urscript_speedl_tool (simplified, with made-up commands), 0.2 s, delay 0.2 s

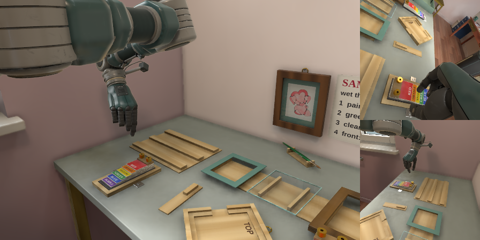R -164 320 789, -2 100 1, 44 1 -90, 13, tips 15 27 124, 15 67 125, 6 43 74, -10 41 66, -22 39 59. Base. Camera 449, -1 35 94, 100 4 0

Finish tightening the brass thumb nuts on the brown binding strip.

halt
